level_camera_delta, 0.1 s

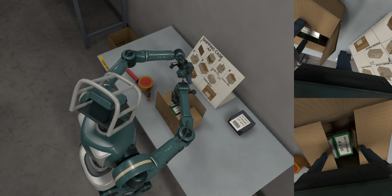R 228 1316 760, 0 100 0, 48 0 -88, 104. L 308 1249 901, 43 82 -36, 65 -1 76, 0. Base. Camera 1443, 2 85 53, 100 -2 0

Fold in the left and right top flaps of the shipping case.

R499502500500500500501 L493498496500500500501 B500500500
